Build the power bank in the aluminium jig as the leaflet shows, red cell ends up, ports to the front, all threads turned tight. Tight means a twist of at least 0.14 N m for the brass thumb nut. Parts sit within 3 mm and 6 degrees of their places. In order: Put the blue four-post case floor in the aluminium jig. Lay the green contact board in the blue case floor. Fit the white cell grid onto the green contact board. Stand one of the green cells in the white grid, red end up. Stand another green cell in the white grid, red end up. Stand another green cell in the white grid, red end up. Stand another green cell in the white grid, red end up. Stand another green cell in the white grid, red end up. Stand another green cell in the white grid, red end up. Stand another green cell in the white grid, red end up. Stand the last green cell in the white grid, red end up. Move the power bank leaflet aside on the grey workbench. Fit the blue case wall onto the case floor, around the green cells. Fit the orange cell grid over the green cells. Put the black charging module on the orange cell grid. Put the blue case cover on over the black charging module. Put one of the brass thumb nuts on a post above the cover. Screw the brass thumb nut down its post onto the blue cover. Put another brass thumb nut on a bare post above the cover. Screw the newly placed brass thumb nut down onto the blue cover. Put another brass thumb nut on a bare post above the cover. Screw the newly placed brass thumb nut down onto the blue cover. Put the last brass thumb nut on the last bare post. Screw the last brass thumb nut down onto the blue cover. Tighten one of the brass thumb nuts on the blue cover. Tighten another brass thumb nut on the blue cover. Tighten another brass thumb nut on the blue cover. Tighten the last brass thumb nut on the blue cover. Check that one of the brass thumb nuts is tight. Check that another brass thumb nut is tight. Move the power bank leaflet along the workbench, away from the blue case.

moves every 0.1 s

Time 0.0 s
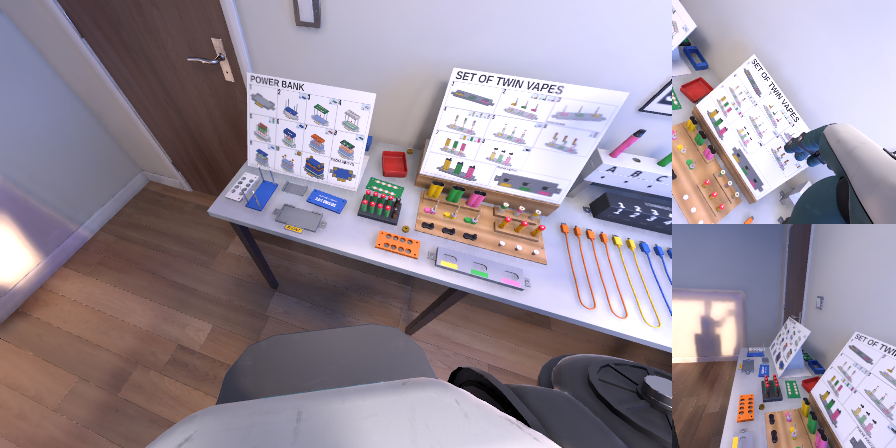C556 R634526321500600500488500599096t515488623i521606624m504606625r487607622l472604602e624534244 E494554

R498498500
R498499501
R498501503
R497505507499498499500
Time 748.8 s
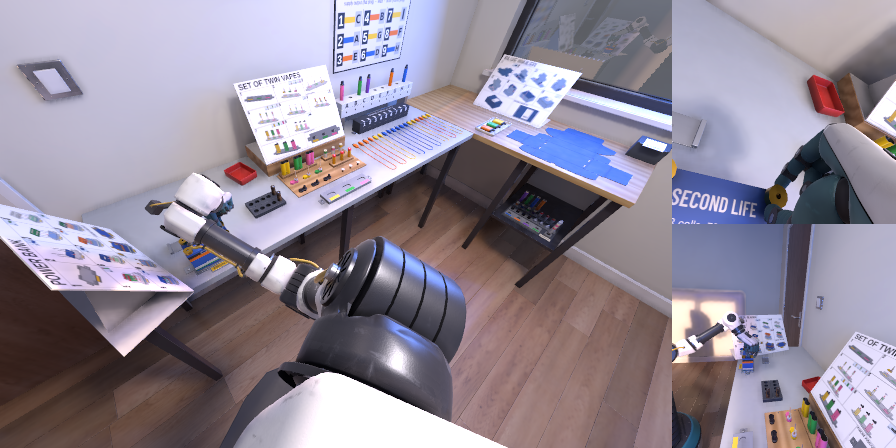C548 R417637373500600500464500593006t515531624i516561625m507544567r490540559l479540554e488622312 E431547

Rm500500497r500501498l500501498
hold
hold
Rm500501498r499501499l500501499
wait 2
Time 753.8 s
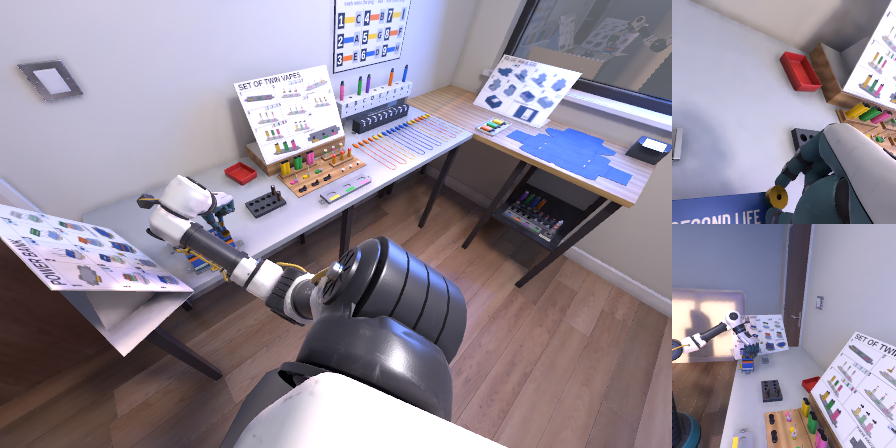C548 R417637373500600500490500600011t513528624i516563625m507545562r490543556l478542551e481621308 E431547

Rt502495500i499507500m500497504r500497503l500499504
Rt501498500i499504500m500499506r500498506l500499503
Rm500500506r500499504l501499505
R500497499m499500506l500500503
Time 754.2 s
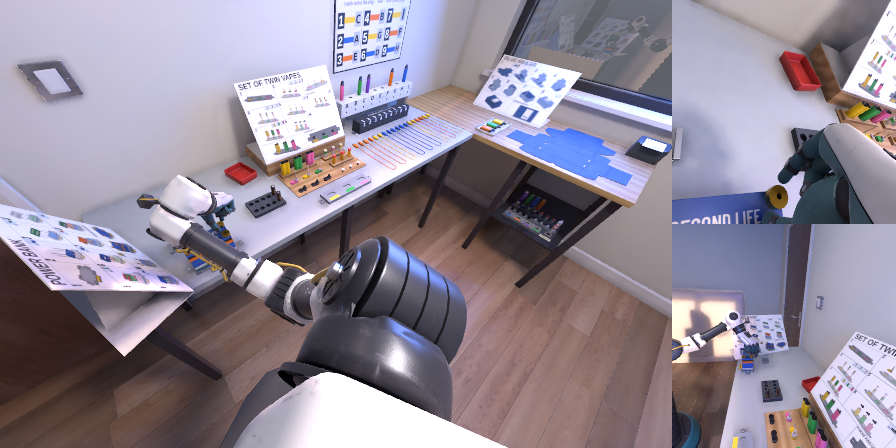C548 R417637373500600500490500600017t515524624i515569625m507544568r490540561l478540555e481621308 E431547

R500495499t500501500m499500502r500501504l500500503
R501494499m500500502l500500502
Rm500500502r500500502
Rr500500502
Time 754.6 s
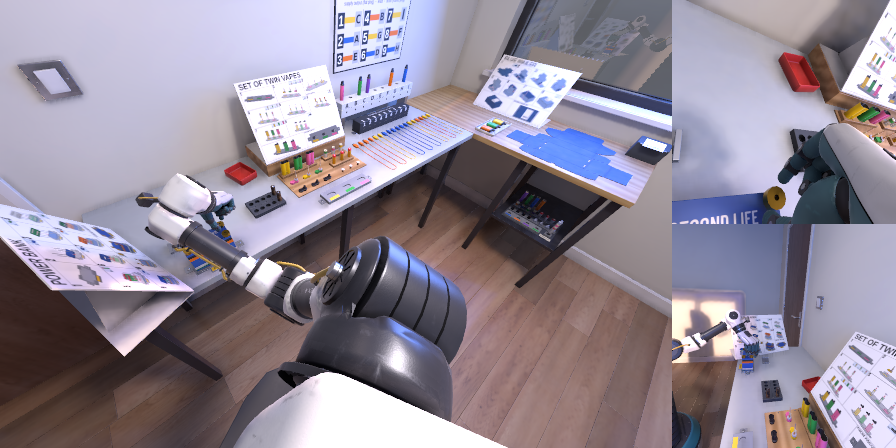C548 R417636373500600500490500600016t515525624i515569625m506544572r490541565l478540558e481621309 E431547

Rm500500502r500499501l501500501
Rm500500502
Rl501499501
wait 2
R500484499
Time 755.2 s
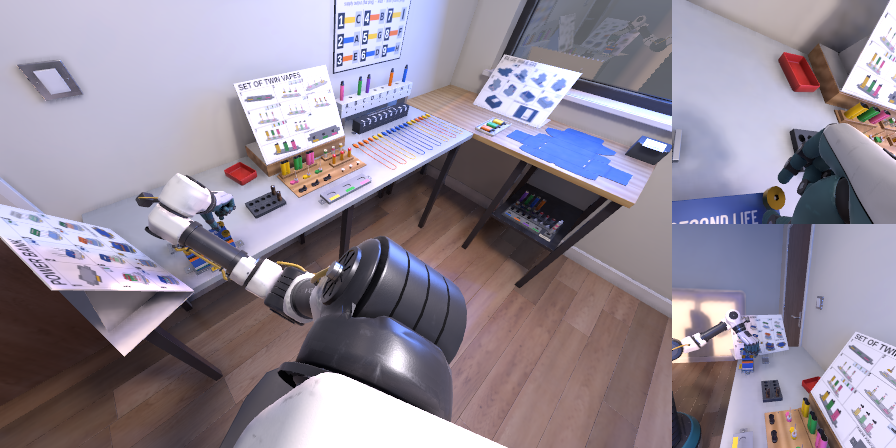C548 R417636373500600500490500600016t515525624i515569625m506543574r490540566l479539560e481621309 E431547

R500469499
R499456498501498500500
R497453497500495500500
R494456497500489500500
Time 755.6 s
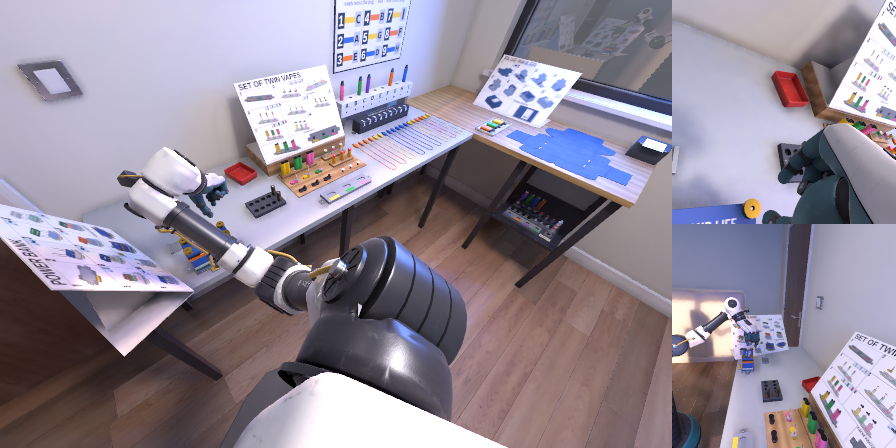C548 R416619373500600500485500599016t515525624i515569625m506543574r490540566l479539560e476617312 E431547

R492464496500485500500
R491479495500483500500
R490489495500482500500
R490496495500482500500
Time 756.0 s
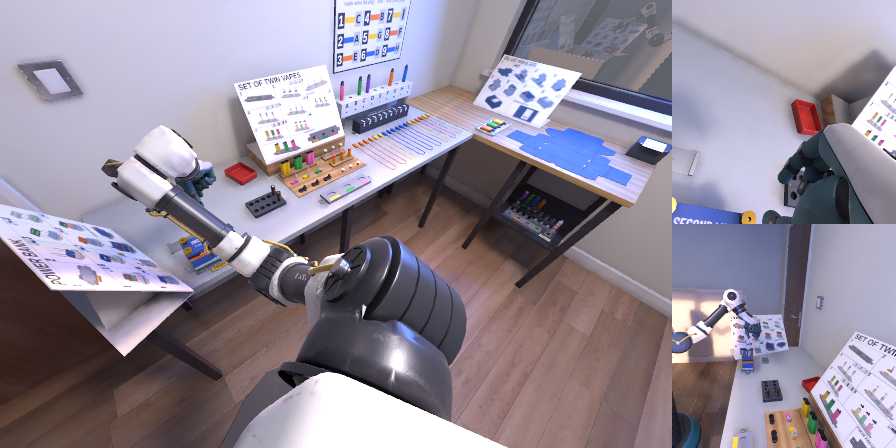C548 R412612371500600500464500593016t515525624i515569625m506543574r490540566l479539560e474613315 E431547

R491498496500483500500
R492499496500485500500
R494498497500489500500
R497498497500494501500
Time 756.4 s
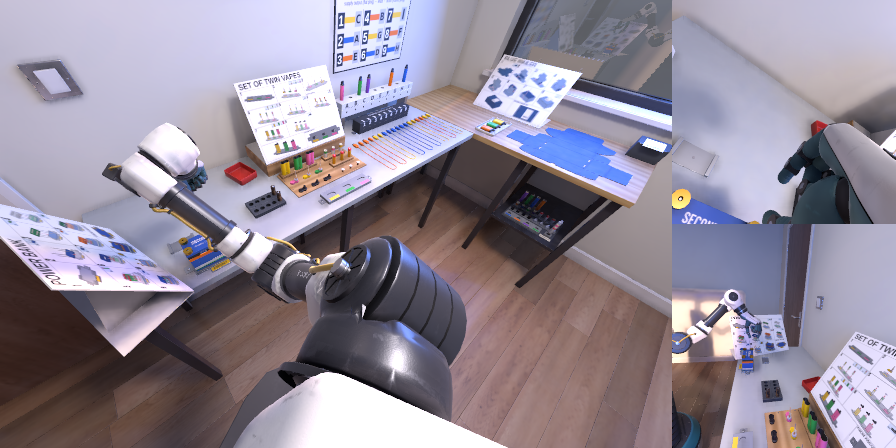C548 R409611370501600500446501584016t515525624i515569625m506543574r490540566l479539560e475613317 E431547

hold
hold
hold
Rt500499501i500502501
Rt500491502i501511502m499501511
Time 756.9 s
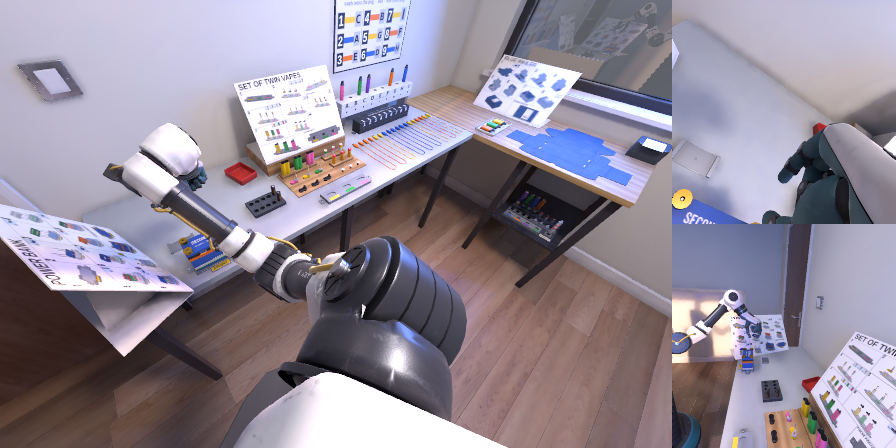C548 R409611370500600500444500583016t515525624i515569626m506543574r490540566l479539560e475613317 E431547

Rt500478502i503523502m498513534
Rt500469499i506530499m499543547
Rt501472497i504525497m500555539
Rt501482497i506514497m502549517
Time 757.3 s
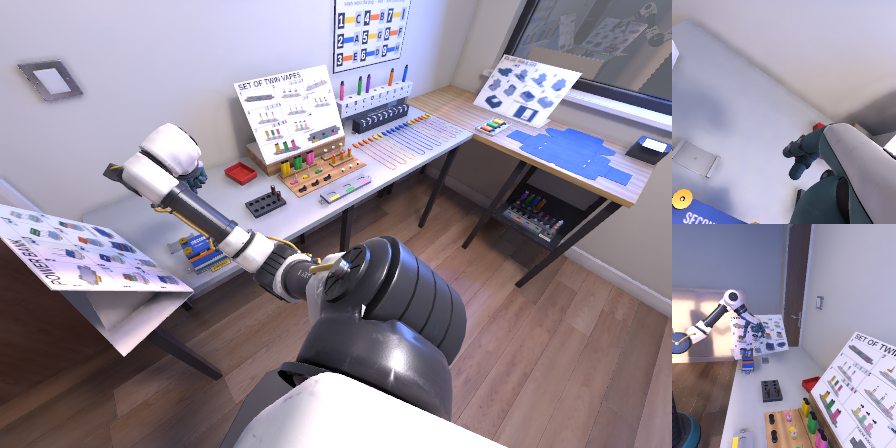C548 R409611370500600500444500583088t515493624i520602625m505588626r490540566l479539560e475613317 E431547

Ri504506498m502527502
hold
hold
B500498503
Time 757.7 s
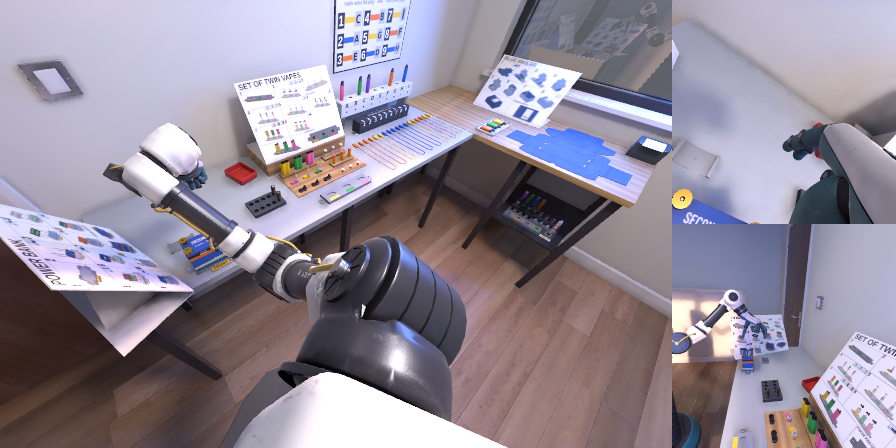C548 R409611370500600500444500583096t515488623i524606624m507606625r490540566l479539560e475613317 E431547

Rm500501500 B500492513
B500483528
B500474543
B501467554
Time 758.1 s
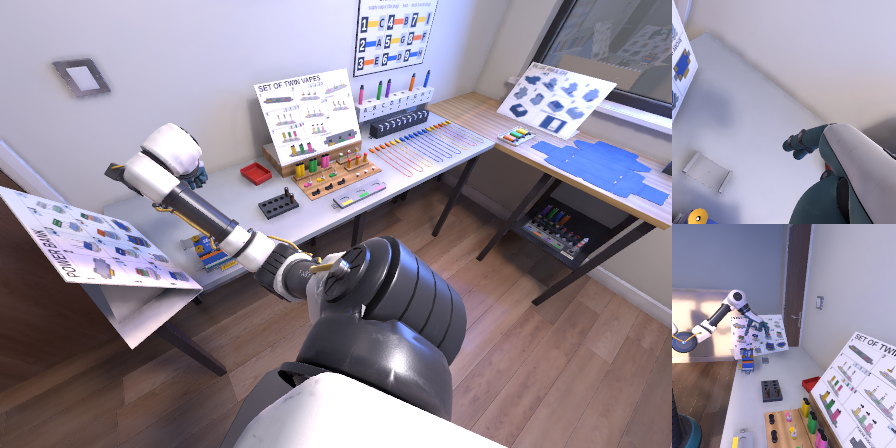C548 R409611371500600500444500583096t516488623i524606624m507606625r490540566l479539560e476613319 E431547

B501462563
B502457571
B502455576
B502455575
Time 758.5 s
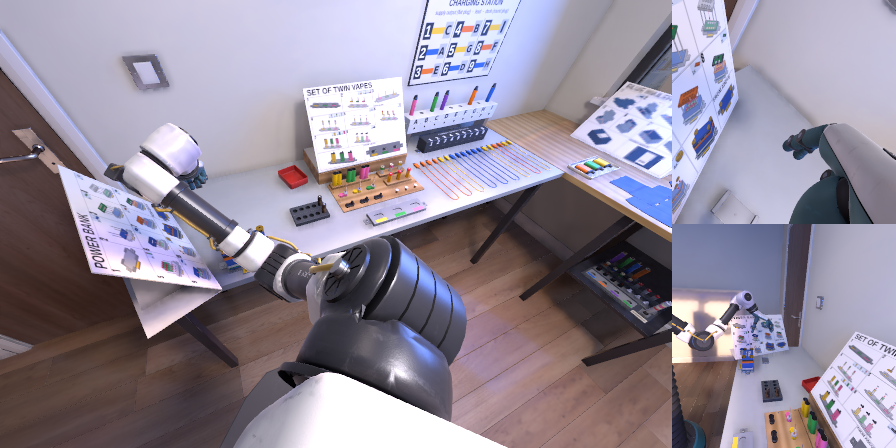C548 R408612370500600500444500583096t516488623i524606624m507606625r490540566l479539560e477613316 E431547

B502457572
B502461565
B501466558
B500473545
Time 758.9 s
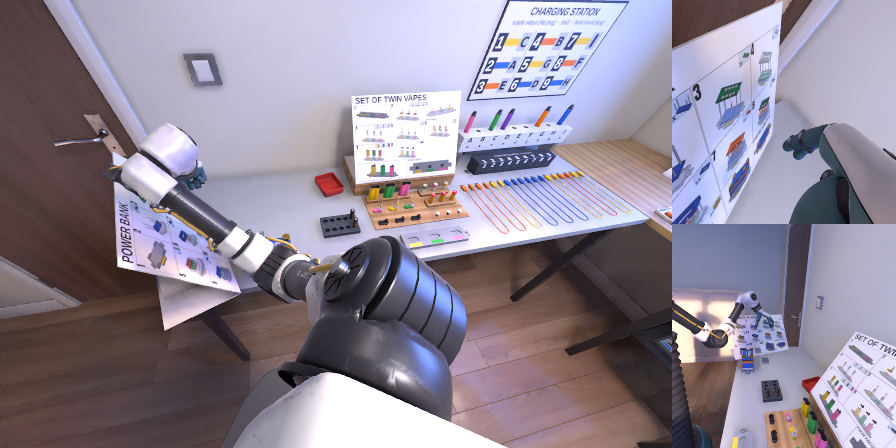C548 R408612369500600499444500583096t516488623i524606624m507606625r490540566l479539560e476613315 E431547

B500481531
B500490517
hold
hold
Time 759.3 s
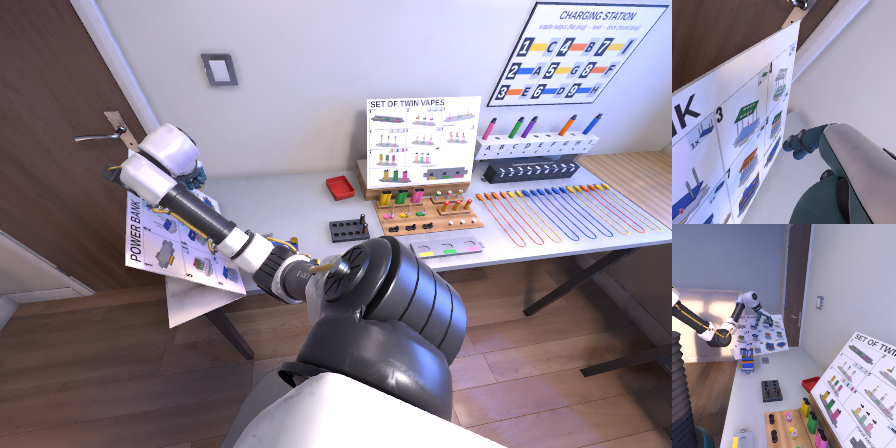C548 R408611369500600500444500583096t516488623i524606624m507606625r490540566l479539560e475613315 E431547

hold
hold
hold
hold
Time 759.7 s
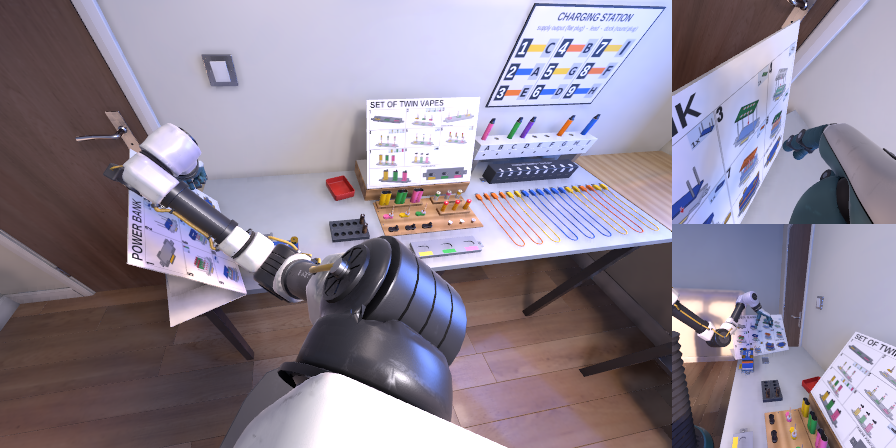C548 R409611370500600500444500583096t516488623i524606624m507606625r490540566l479539560e475613317 E431547

hold
hold
hold
R501498499 E502500
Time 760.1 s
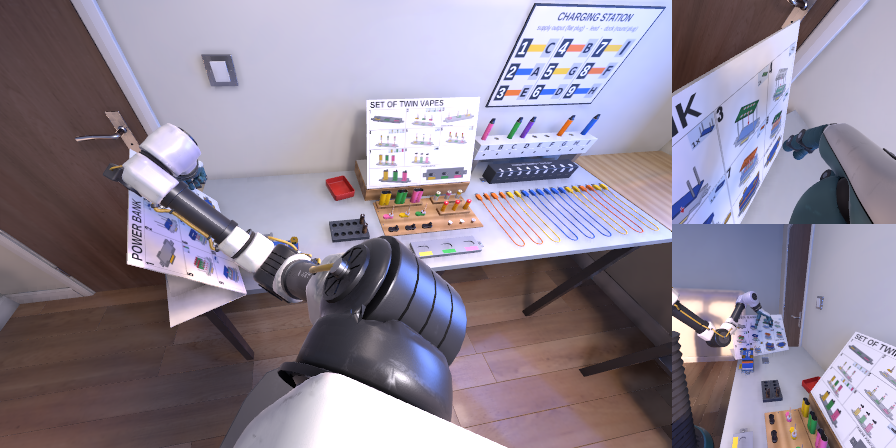C548 R409611370500600500444500583096t516488623i524606624m507606625r490540566l479539560e475613317 E431547

E519500
E548500
E579500
E598500
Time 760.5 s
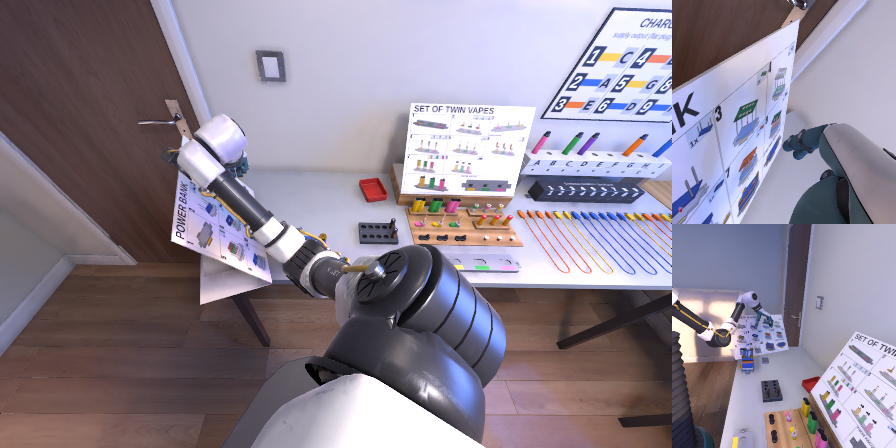C548 R431611382500600500458500591096t516488623i524606624m507606625r490540566l479539560e489613320 E440547

E595500
E571500
hold
hold
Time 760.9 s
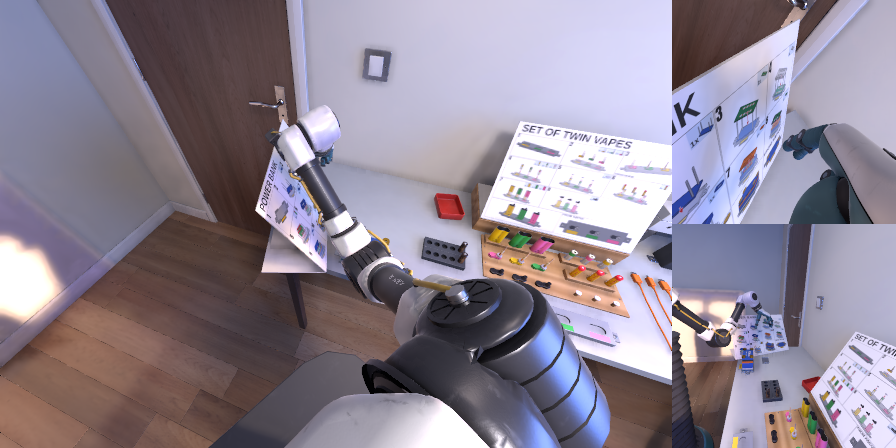C549 R485611396500600500490500600096t516488623i524606624m507606625r490540566l479539560e519613318 E459547

hold
hold
hold
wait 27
R499483499t499514501i500486501m500490500
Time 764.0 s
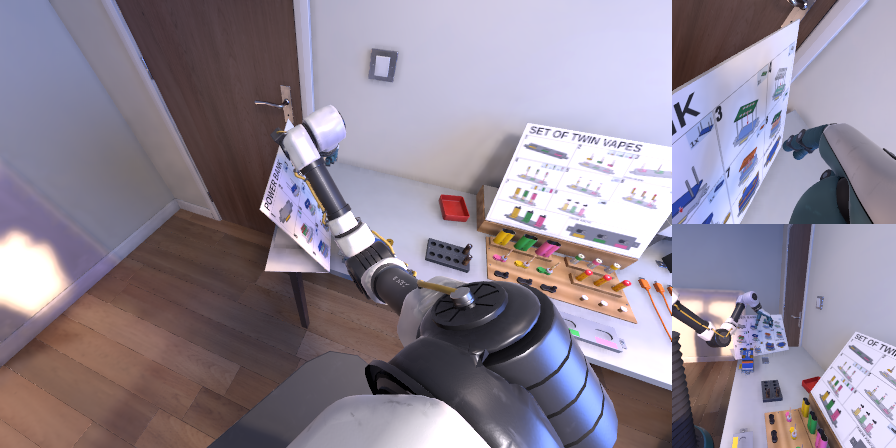C549 R488611396500600500492500600096t515488623i524606624m507606625r490540566l479539560e521613318 E461547

R498468499500499500500t499517501i500484501m500488500
R496454499500495499500t500515501i500486501m500488500
R494450500499491499500t500512500i500488500m500488500
R491457501499487499500t500514500i500487500m500488500
